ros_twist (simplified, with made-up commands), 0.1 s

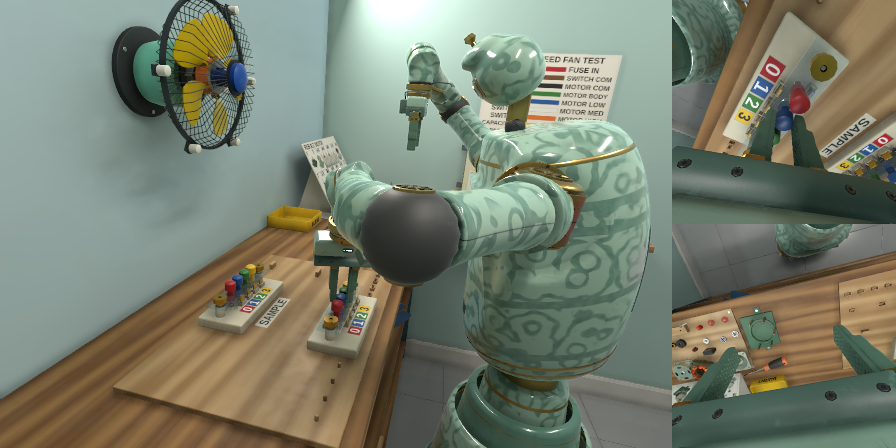R 331 -251 322, 0 0 -100, 0 100 0, 110. L 397 214 82, 6 -13 -99, 94 34 1, 20. Base. Camera 251 872 426, 23 -93 -30, -96 -26 6

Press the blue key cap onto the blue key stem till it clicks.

right_twist: {linear: {x: 0.000, y: 0.000, z: 0.000}, angular: {x: 0.00, y: 0.00, z: 0.00}}
right_gripper: {position: 0.110}
left_twist: {linear: {x: 0.000, y: 0.000, z: 0.000}, angular: {x: 0.00, y: 0.00, z: 0.00}}
left_gripper: {position: 0.000}
cmd_vel: {linear: {x: 0.000, y: 0.000}, angular: {z: 0.00}}
